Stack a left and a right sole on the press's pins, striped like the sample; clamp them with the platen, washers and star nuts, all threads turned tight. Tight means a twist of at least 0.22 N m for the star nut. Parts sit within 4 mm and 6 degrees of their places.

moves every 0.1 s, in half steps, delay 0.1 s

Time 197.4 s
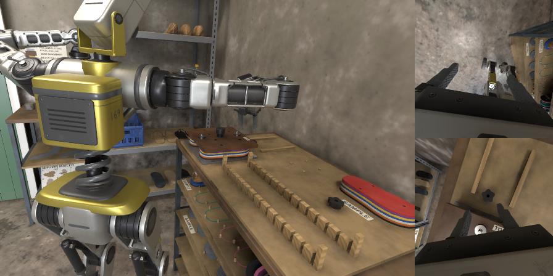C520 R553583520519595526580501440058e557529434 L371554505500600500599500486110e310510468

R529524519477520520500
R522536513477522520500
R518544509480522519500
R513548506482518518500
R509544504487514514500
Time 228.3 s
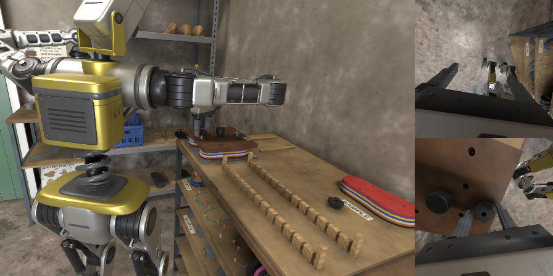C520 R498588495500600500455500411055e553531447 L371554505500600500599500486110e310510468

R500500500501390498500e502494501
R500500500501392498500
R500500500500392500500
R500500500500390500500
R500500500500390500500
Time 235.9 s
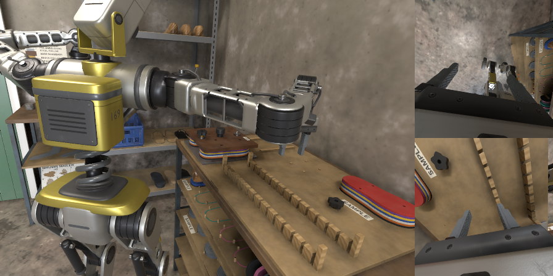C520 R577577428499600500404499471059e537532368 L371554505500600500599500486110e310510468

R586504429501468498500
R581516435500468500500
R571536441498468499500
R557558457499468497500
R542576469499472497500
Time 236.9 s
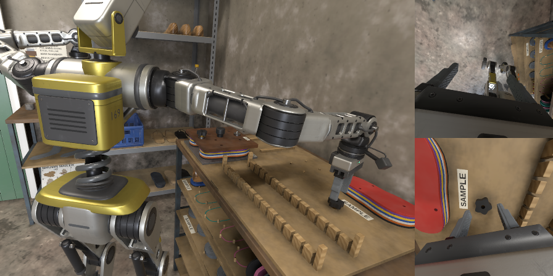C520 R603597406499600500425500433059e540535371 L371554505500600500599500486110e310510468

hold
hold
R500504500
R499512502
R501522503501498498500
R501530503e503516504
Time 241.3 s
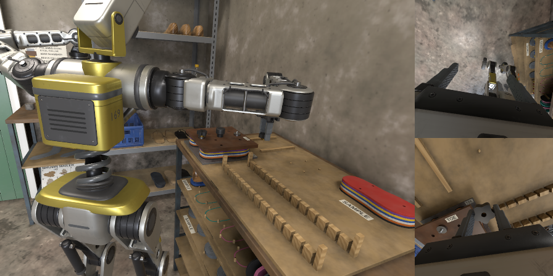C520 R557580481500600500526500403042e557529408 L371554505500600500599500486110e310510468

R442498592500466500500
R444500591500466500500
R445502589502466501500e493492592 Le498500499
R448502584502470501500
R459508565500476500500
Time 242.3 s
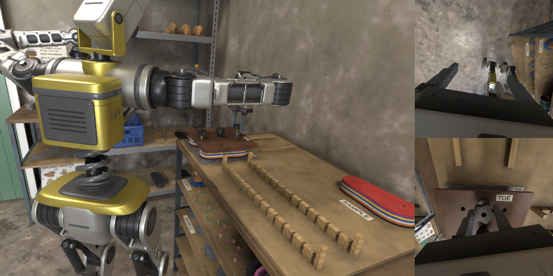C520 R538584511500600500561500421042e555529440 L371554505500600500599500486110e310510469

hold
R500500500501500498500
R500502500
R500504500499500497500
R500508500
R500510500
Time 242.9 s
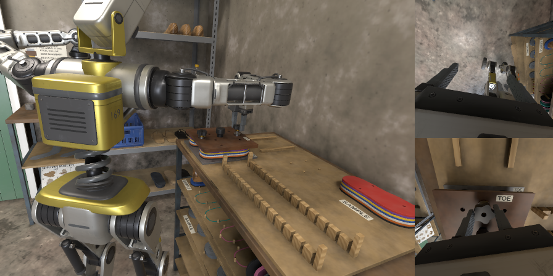C520 R538584511501600500561499421042e555529441 L371554505500600500599500486110e310510469

R500510500
R500508500
R501506498
hold
hold
R500504500500544500500
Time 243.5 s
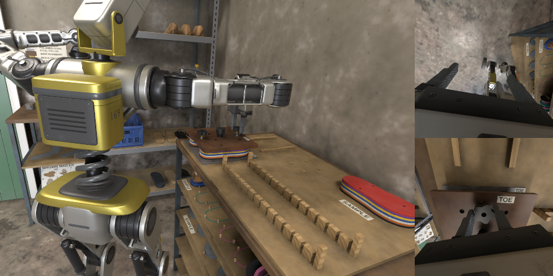C520 R538586511501600500561500421042e555530441 L371554505500600500599500486110e310510469

R500504500500586500500
R500504500500604500500
R500504500500606500500e503496499
R500504500500608500500
R500504500503608499500
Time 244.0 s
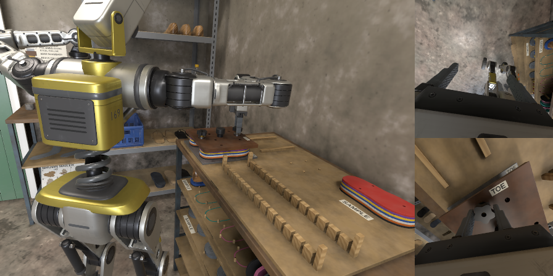C520 R538586511501600500487500401042e555530441 L371554505500600500599500486110e310510469

R500504500503606499500
R500504500503606499500
R500504500503606499500
R500504500503608499500e502496496
R500504500503608499500
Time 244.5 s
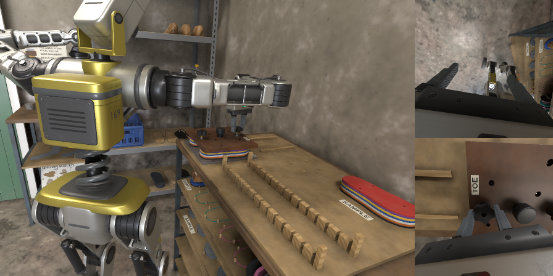C520 R538586511501600499415500447042e555531441 L371554505500600500599500486110e310510469

R500504500504606497500
R500504500504606497500
R500504500501606498500
R500504500501608498500e500496500 Le501500498
R500504500501608498500
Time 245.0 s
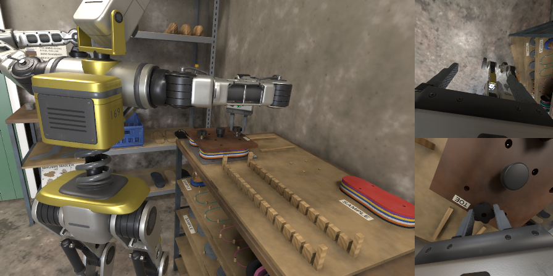C520 R538587511501600500413501549042e555530441 L371554505500600500599500486110e310510468

R500504500501606498500
R500504500503606499500
R500504500501606498500
R500504500501606498500
R500504500503608499500e503496499
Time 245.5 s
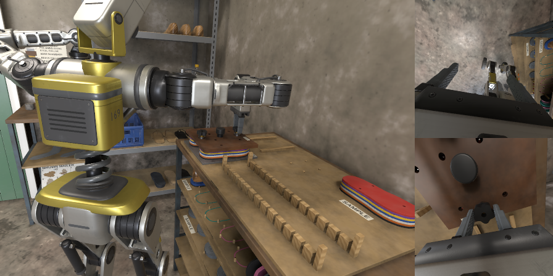C520 R538587511501600500492501600042e555531441 L371554505500600500599500486110e310510468

R500504500503608499500
R500504500503606499500
R500504500503600499500
R500502500501574498500
R500504500501534498512
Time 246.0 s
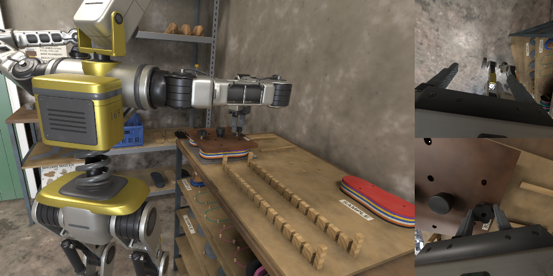C520 R538587511500600499570500571042e555530441 L371554505500600500599500486110e310510468

R500504500501472498500
R500502500501420498500e503494499
R502498501501396498500
R502498501500390500500
R500500500498388499500
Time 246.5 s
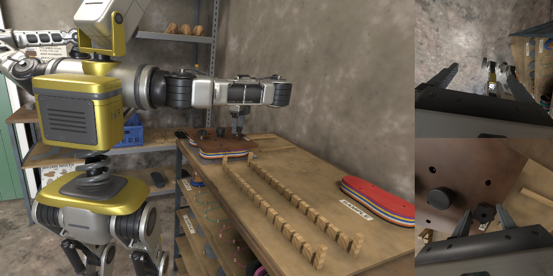C520 R538587511501600500534499594054e555530441 L371554505500600500599500486110e310510468

R500500500498388499500
R500500500498390499500
R500500500497390501500e501496498
R500500500497390501500
R500500500500390500500
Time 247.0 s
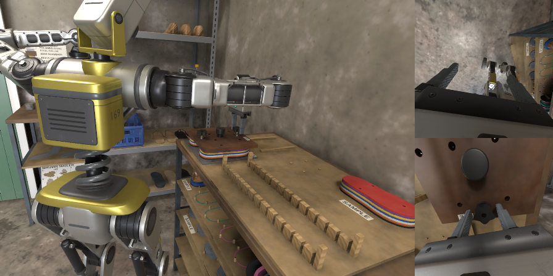C520 R538587511501600500437501578054e555530441 L371554505500600500599500486110e310509468

R500500500500388500500
R500500500498388499500
R500500500498390499500e501496503
R500500500498390499500
R500500500498390499500
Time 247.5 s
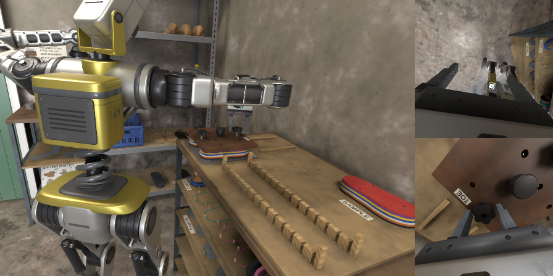C520 R538587511501600500400501497054e555530441 L371554505500600500599500486110e310509468

R498500499497390501500
R500500500497388501500
R500500500498388499500e503494499
R500500500500390500500
R500500500500390500500
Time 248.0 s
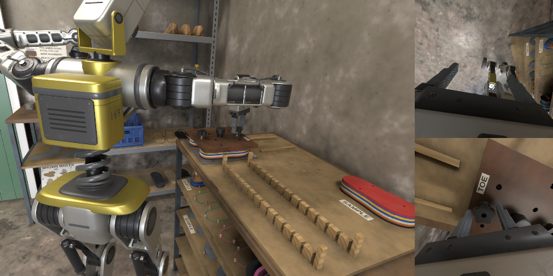C520 R538587511501600500451500413054e555530441 L371554505500600500599500486110e310510468

R500500500498390499500
R500500500498390499500
R500500500498388499500e502496501
R500500500498388499500
R500500500499390502500
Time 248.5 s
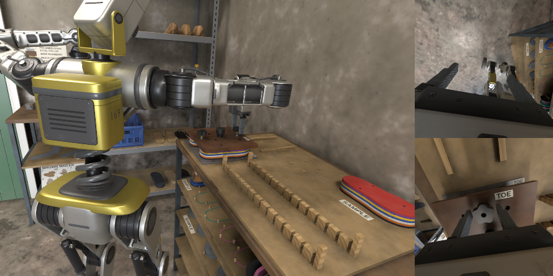C520 R538587511502600500558499419054e555530441 L371554505500600500599500486110e310510468

R500500500499390502500
R502500501498390499500
R500500500498396499500e502496501
R500500500500434500500
R500500500500476500500
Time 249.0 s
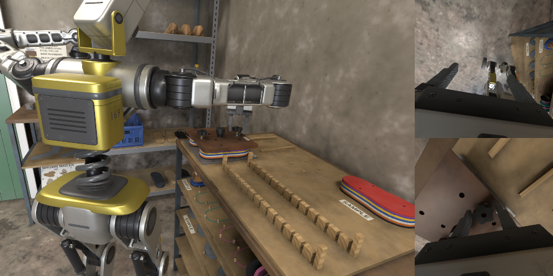C520 R538587511501600500600499495054e555530441 L371554505500600500599500486110e310510468

hold
hold
R500500500502546501460
R500500500502590501460
R500500500502608501460
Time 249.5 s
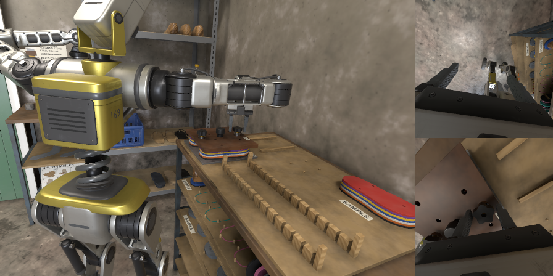C520 R538587511501600500599499483043e555530441 L371554505500600500599500486110e310510468

R500500500500608500490
R500500500500610500490e502496501
R500500500502610501490
R500500500503610499500
R500500500503608499500
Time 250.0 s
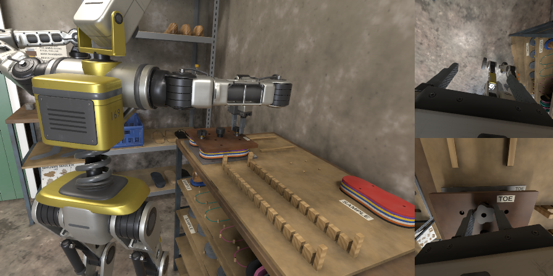C520 R538587511501600499539499408042e555530441 L371554505500600500599500486110e310510468

R500500500503608499500
R500500500502610501500e502496496
R500500500503610499500
R500500500503610499500
R500500500503608499500
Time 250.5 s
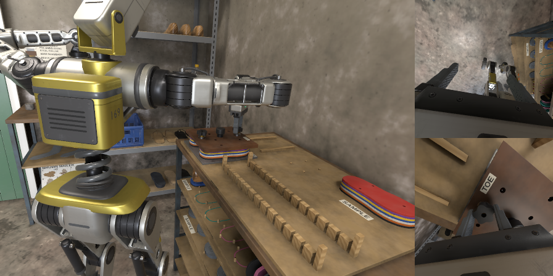C520 R538587511501600499443500418042e555530441 L371554505500600500599500486110e310509468

R500500500503608499500
R501500498503610499500e501494498 Le501500498
R501500498501610498500
R501500498501610498500
R500500500501610498500
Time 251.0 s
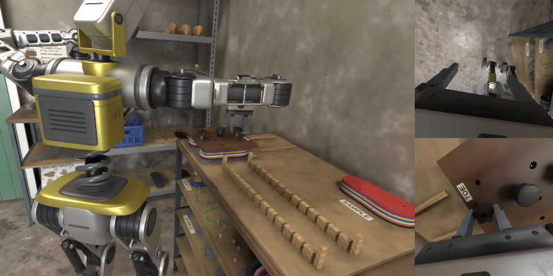C520 R538587511501600500400501505042e555530441 L371554505500600500599500486110e310509468

R500500500501608498500
R500500500501608498500
R501500498501610498500e503494499
R500500500503610499500 Le499504502
R500500500503608499500
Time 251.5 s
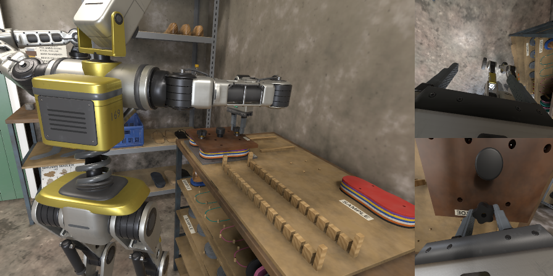C520 R538587511501600500451501587042e555530441 L371554505500600500599500486110e310510468

R500500500503608499500
R500500500503610499500
R500500500503610499500
R500500500503610499500e503498495
R500500500503604499500
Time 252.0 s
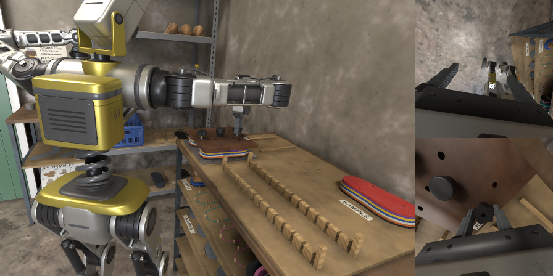C520 R538587511501600499548501588042e555530441 L371554505500600500599500486110e310510468

R500500500504574497500
R500500500504532497512
R500500500501472498500
R500500500501420498500
R502500501501394498500e504494497
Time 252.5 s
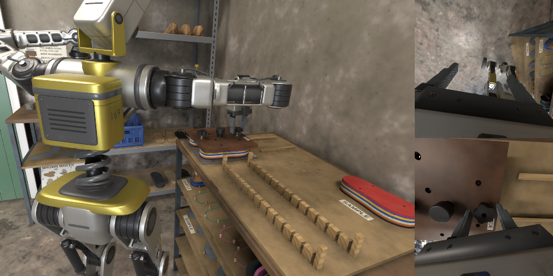C520 R538587511501600499568500573054e555531441 L371554505500600500599500486110e310510468

R502500501500388500500
R500498500498388499500
R500500500498390499500
R500500500498390499500
R500500500498390499500
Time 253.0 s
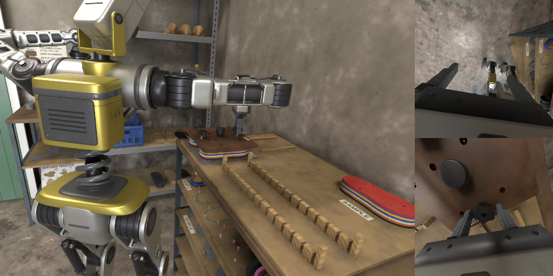C520 R538587511501600500473500596054e555531441 L371554505500600500599500486110e310510468

R498500499497388501500e502496501
R498500499497388501500
R500500500500390500500
R502500501500390500500
R502500501498390499500
